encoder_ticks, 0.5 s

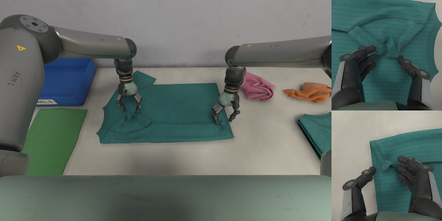R joints 98 33 -130 84 -76 32 43, 450 -296 47, -48 0 -88, 0 100 0, 49, tips 0 -34 145, 23 33 147, 0 33 146, -23 33 147. L joints 97 14 -132 69 -72 42 49, 513 183 51, -46 0 -89, -1 100 0, 49, tips 0 34 145, 23 -33 146, 0 -33 146, -23 -33 147. Torso joints 740. Base. Head 0 58. Camera 126 -1 652, 53 0 -85, 0 -100 0
3164,2428,569,2998,1184,2409,2538,49,0,-34,145,23,33,147,0,33,146,-23,33,147,3153,2208,543,2828,1230,2529,2610,49,0,34,145,23,-33,146,0,-33,146,-23,-33,147,740,0,0,2048,2047,2707

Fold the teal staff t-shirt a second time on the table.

3223,2474,599,3053,1198,2344,2568,53,0,-37,145,23,33,147,0,34,146,-23,34,147,3209,2262,588,2910,1245,2443,2657,53,0,37,145,23,-34,146,0,-34,146,-23,-34,147,740,0,0,2048,2047,2707
